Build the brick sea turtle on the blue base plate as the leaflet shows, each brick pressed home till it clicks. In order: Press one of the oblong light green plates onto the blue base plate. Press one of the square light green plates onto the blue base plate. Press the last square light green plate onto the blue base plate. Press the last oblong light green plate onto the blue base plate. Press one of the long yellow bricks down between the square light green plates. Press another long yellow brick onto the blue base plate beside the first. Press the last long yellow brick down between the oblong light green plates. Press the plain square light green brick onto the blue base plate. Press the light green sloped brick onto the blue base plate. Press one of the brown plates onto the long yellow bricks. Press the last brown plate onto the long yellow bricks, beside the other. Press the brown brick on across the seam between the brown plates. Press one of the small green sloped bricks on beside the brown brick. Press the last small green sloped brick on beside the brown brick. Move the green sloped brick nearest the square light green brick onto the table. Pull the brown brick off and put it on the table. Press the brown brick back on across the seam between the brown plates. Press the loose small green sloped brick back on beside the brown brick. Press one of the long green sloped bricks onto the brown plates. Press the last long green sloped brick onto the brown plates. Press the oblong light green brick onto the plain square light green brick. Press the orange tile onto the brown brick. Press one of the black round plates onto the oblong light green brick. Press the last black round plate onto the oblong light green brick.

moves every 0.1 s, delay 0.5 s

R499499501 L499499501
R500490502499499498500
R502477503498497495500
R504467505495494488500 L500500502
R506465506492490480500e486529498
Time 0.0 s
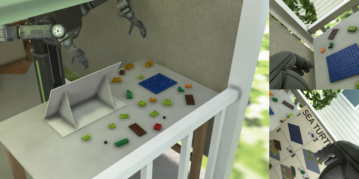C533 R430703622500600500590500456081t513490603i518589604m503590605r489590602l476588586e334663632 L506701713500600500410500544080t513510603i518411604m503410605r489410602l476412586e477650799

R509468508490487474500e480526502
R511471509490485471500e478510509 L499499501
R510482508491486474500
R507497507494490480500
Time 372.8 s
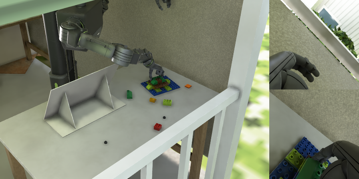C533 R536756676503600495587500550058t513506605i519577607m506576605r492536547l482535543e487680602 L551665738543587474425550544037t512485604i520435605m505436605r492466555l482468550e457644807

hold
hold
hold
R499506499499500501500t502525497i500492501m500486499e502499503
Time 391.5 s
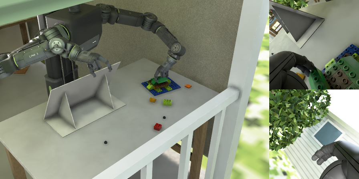C533 R469665535548587486583450476069t513499604i520580605m505580605r492534555l482533550e359667550 L544750662499600499587501549057t513495604i520425605m506425605r491464547l482465543e524684728

L502500502501501500500
Le503496495
L501501502
L500503501e502495497
L499506501e502497496
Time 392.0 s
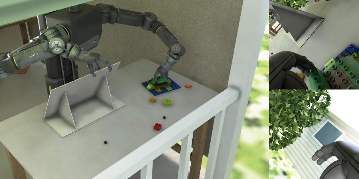C533 R469665535548587486583450476069t513499604i520580605m505580605r492534555l482533550e359667550 L544750662500600500587500549057t513495604i520425605m506425605r491464547l482465543e525684728

L499508501e502498495
L499509501e501500496
L499508500e501501496
L499506501
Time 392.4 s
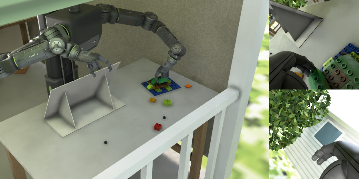C533 R469665535548587486583450476069t513499604i520580605m505580605r492534555l482533550e359667550 L545751663500600501588500548057t513495604i520425605m506425605r491464547l482465543e525683727

L499503502
L498502503
hold
hold
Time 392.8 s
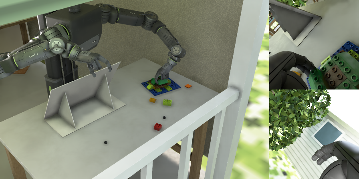C533 R469665536548587486583450476069t513499604i520580605m505580605r492534555l482533550e359667550 L545754663500600501588500548057t513495604i520425605m506425605r491464547l482465543e526682726

L500501502
hold
L499501501
L498501500500500501500
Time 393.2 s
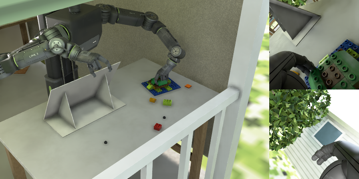C533 R469665535548587486583450476069t513499604i520580605m505580605r492534555l482533550e359667550 L544755663500600501588500548057t513495604i520425605m506425605r491464547l482465543e526683726

L499502500503500502500
L500503499505500503500e504500485
L500505500
L500507500e503499490
L500509501501500501500e502500492
